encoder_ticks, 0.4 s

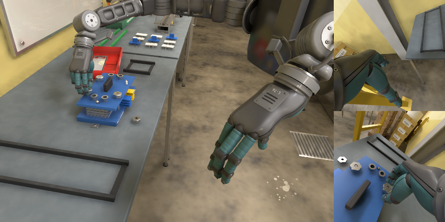R joints 86 65 -92 83 114 -55 -43, 596 -361 91, -1 0 -100, 61 79 0, 34, tips 15 22 125, 24 71 126, 6 71 125, -10 40 66. L joints 59 56 -40 126 57 -98 51, 496 235 228, 0 0 -100, -100 0 0, 96, tips 15 12 123, 21 -106 124, 4 -106 125, -12 -107 122. Torso joints 262. Base. Camera 792 433 533, -46 -69 -56, -85 53 5
3021,2790,1007,2990,3341,1417,1554,34,15,22,125,24,71,126,6,71,125,-10,40,66,2719,2691,1597,3482,2700,936,2634,96,15,12,123,21,-106,124,4,-106,125,-12,-107,122,262,0,0,2048

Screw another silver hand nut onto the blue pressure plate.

2987,2597,1085,2671,3448,1030,978,23,15,28,125,24,65,126,6,66,125,-10,40,65,2720,2690,1597,3481,2701,935,2633,96,15,12,123,21,-106,124,4,-106,125,-12,-107,122,262,0,0,2048
